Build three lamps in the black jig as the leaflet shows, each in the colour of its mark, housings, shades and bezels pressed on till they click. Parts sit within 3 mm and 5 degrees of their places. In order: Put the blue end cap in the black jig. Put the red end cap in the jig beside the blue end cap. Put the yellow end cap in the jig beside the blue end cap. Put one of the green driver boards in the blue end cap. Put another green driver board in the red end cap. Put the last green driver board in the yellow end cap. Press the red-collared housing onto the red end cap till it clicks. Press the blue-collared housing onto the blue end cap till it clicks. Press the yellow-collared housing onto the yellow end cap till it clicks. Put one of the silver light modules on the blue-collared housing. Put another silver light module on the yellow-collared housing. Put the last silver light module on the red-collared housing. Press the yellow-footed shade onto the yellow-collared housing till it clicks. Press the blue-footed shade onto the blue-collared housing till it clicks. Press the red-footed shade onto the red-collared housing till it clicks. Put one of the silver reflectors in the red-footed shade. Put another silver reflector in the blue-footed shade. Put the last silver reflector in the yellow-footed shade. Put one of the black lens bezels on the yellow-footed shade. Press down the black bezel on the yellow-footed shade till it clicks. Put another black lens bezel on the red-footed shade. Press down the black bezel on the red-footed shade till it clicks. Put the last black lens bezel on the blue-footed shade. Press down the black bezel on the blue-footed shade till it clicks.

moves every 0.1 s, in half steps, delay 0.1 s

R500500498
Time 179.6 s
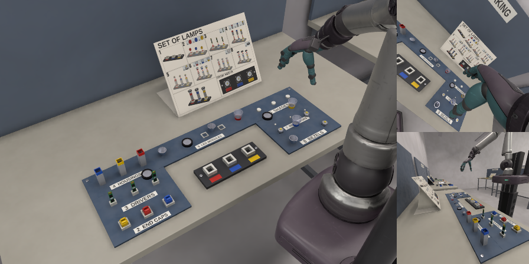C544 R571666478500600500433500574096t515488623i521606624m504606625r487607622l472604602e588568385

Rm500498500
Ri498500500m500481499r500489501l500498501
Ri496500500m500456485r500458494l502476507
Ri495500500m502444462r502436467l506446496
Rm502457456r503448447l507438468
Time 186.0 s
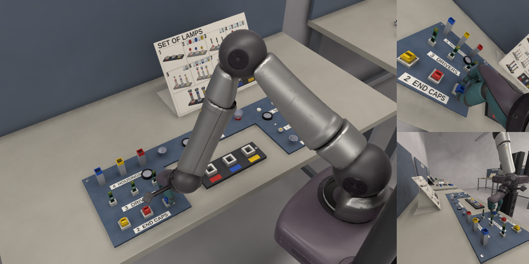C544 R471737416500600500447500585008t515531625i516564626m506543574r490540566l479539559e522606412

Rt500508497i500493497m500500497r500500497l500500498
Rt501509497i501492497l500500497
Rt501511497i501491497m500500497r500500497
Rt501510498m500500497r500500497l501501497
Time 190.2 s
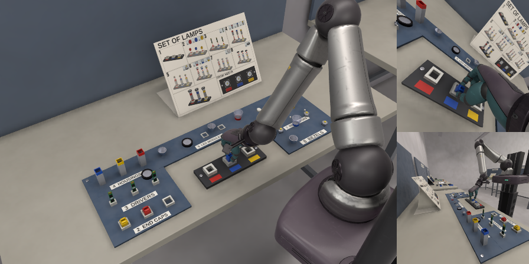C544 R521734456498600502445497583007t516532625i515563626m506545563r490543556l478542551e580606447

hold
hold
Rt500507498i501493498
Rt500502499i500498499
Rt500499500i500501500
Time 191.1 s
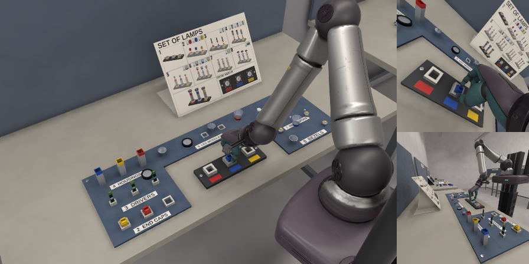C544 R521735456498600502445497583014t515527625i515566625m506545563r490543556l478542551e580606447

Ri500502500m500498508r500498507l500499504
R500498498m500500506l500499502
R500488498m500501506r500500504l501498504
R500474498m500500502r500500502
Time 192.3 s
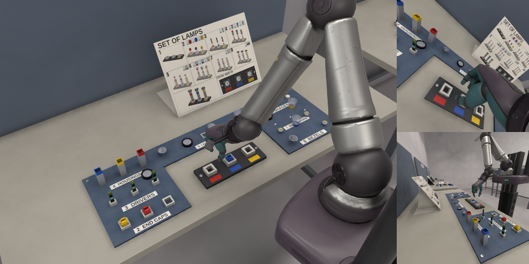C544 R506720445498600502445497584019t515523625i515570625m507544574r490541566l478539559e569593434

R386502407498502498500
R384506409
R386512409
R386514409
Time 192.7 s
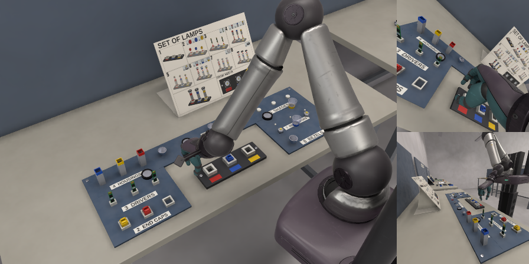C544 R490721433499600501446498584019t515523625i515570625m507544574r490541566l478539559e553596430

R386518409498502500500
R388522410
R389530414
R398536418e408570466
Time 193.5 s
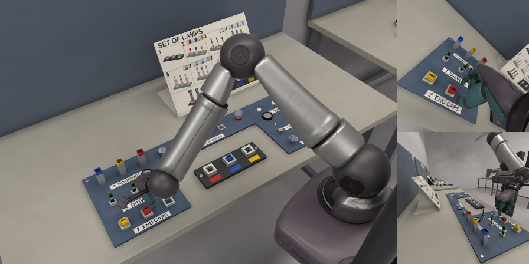C544 R456730407500600500447500585019t515523625i515570625m507544574r490541566l478539559e523613421

hold
hold
hold
R502510500
R502520502
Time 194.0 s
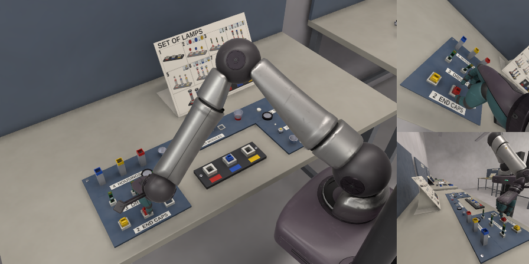C544 R455732406500600500447500585019t515523625i515570625m507544574r490541566l478539559e521616420

R502528502
R502528500t500506500i500495500
R502522500
Rt500506500i500495500
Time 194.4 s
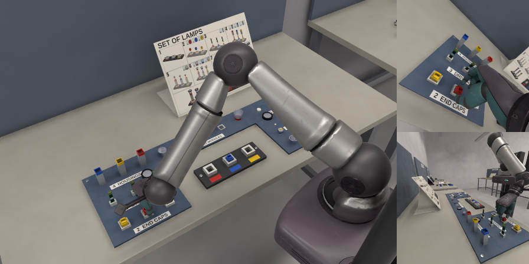C544 R455735406500600500447500585019t515523625i515570625m507544574r490541566l478539559e519619420

Rt499505500i500494500
Rt499505500i500495500
Rt499500500i500494500
Rt500504499i500496499
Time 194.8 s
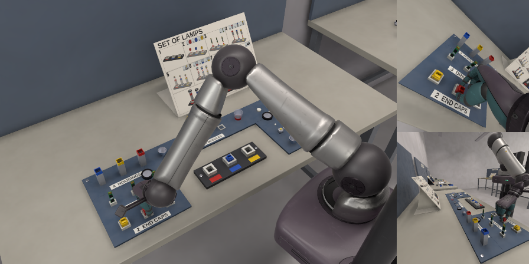C544 R455737406500600500447500585009t515530625i515563626m507544574r490541566l478539559e519620420

Rt501508497i501492497m500500498r500500498l501500498
Rt501511497i501492497m500500497r500500497
Rt501512497i501491497l501501497
Rt501511497m500500497r500500497
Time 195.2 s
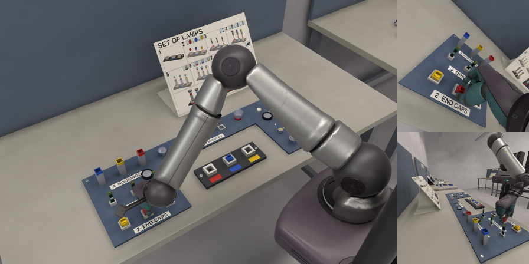C544 R455737406500600500447500585007t515531624i515562625m507544573r490541565l479539558e519620420

Rm500500497r500500497l501500497
R502488498m500500497l500500498
R502474498m500500497r500500497l500500498
R504446501m500500497l500500498
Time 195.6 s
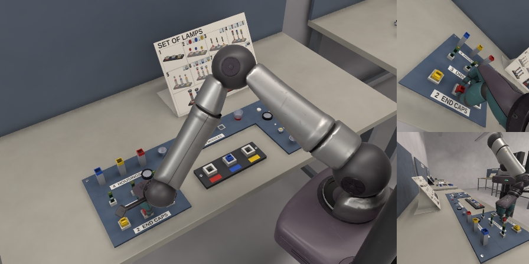C544 R455737406500600500447500585007t515531624i515562625m507544569r490540561l479539555e519620420

R511424506e537448506
R539418531t501510498m500500497r500501497l500501498e560434518
R572430555e578428530
R600452578m500500497e591432538
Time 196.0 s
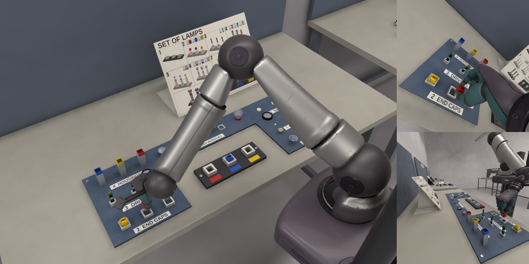C544 R455729406500600500447500585007t515531624i515562625m507544566r490540559l479540553e524612421

R615474589
R620490594t501510497m500501498r499501499l500501499
R622500594502500500500
R624508594
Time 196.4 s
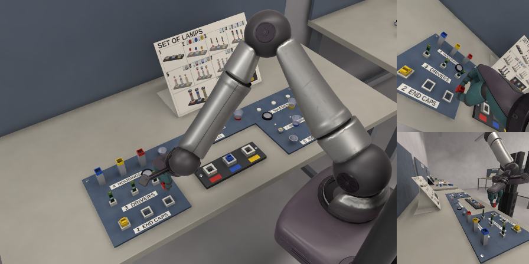C544 R472722420499600500447499585007t515531625i515562625m507544563r490541557l478541552e538602427

R622514594
R620524592
R613530586
R594538569500498500500
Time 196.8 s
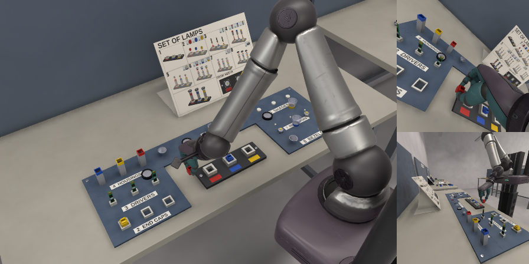C544 R491724435499600501447498584007t515531625i515562625m507545562r490542556l478542551e552598432

R569540548
R540530527
hold
hold
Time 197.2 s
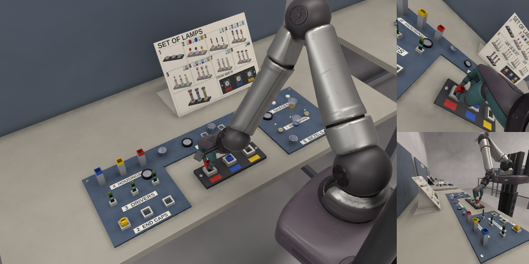C544 R503730445499600501446499584007t515531625i515562625m507545562r490542556l478542551e560601439

R504500501
hold
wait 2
R502502498
R502504498502500502500
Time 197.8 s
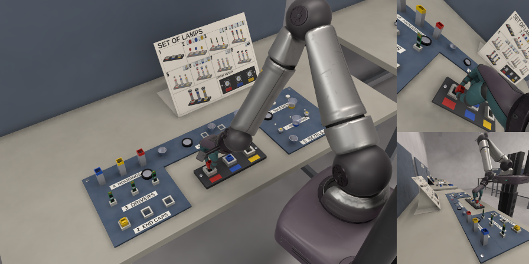C544 R504731445499600501446499584007t515531625i515562625m507545562r490542556l478542551e561602440

R502506498
R502506500502498502500
R502508500
R502510500
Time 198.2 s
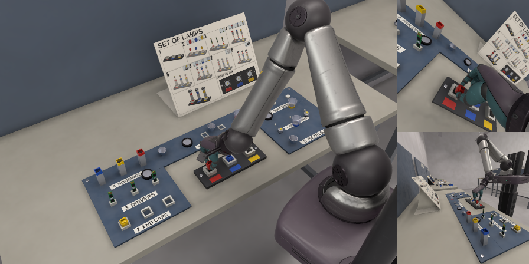C544 R504731445498600502446498584007t515531625i515562625m507545562r490542556l478542551e561603441

R502510498
R502510498
R502510498
R502510498
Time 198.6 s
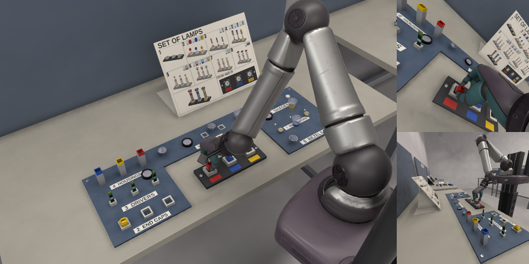C544 R504733445498600502445497584007t515531625i515562625m507545562r490542556l478542551e560605442

hold
R502504500
hold
hold
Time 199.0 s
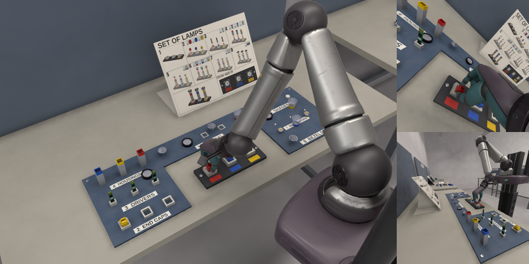C544 R504734445498600502445497583007t515531625i515562625m507545562r490542556l478542551e560607443

hold
Rt500507498i501493498r500501499
Rt500503499i500498499r500501500
Rt500499500i500501500r500499500
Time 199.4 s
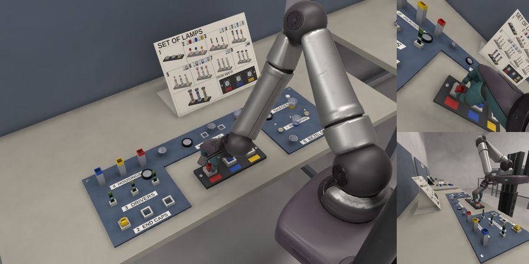C544 R504735445498600502445497584008t515531625i515562625m507545562r490542556l478542551e560607443

Rt500497500i500503500r500499500
Rt500495500i500505500
Rt500493500i500507500m500499505r500499504l500499504
Rt500495500i500505500m500499506l500499503
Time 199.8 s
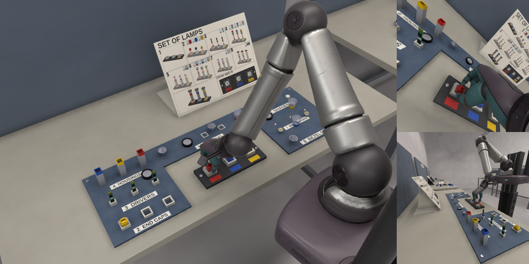C544 R504735445498600502445497584012t515528625i515565625m507545562r490542556l478542551e560607443

Rm499500506r500499508l501498506
R502496498m499500506l500499503
R502488498m500500505l500500503
R502474498m500499504r500500502l500500502
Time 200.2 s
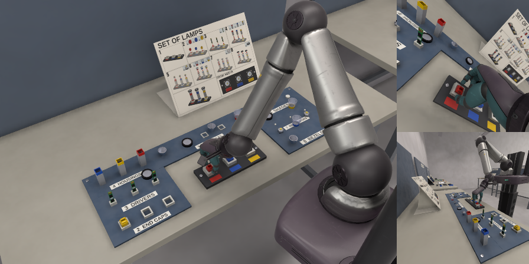C544 R504735445498600502445497584019t515523625i515570625m506544569r490540564l478540556e560607443

R500450498m500500502
R495430495t500501500m500500502r500500501
R468428474l501500501
R437436451
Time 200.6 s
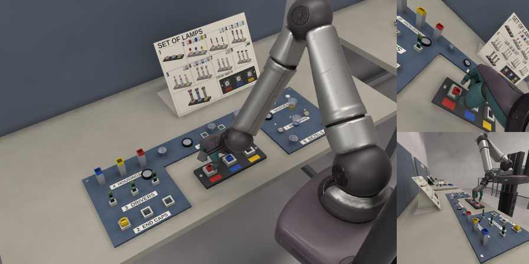C544 R504729445498600502445497584019t515523625i515570625m506544573r490540566l478539558e562601439

R409458428498500500500
R392474417
R387488412498502500500
R386496409
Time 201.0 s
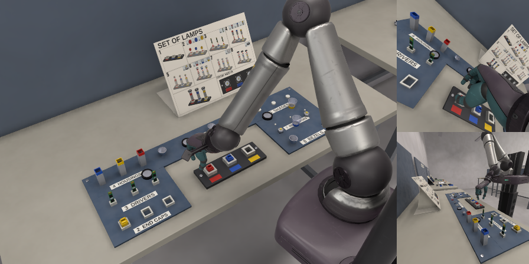C544 R492721436498600502445498584018t515524625i515570625m506544574r490540566l479540559e555595431

R388502410
R388506410498502498500
R388510410
R388514410
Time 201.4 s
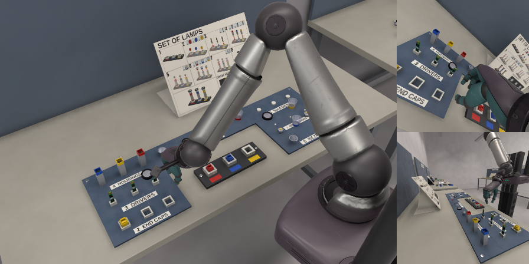C544 R473721423499600501446498584018t515524625i515570625m506544574r490540566l479540559e540600426

R388520410e409562462
R389524412e412568459
R393530415498500500500e414574455
R400534420e419576452
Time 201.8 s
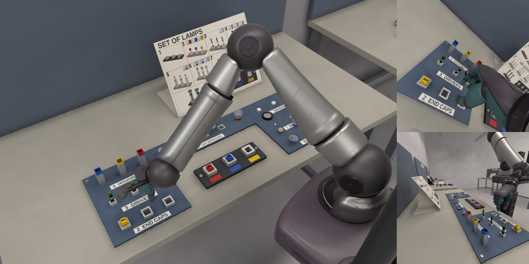C544 R455724408500600501447499585018t515524625i515570625m506544574r490540566l479540559e525609420

R420540436
R443540454
R470530475
hold
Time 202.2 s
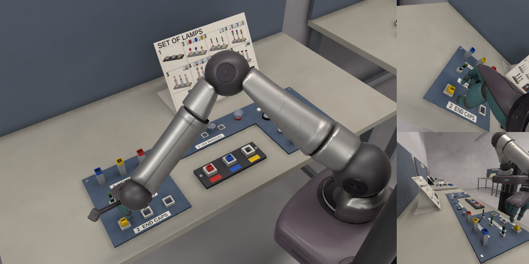C544 R442729398500600500447500585018t515524625i515570625m506544574r490540566l479540559e514620413

hold
hold
hold
R502508500
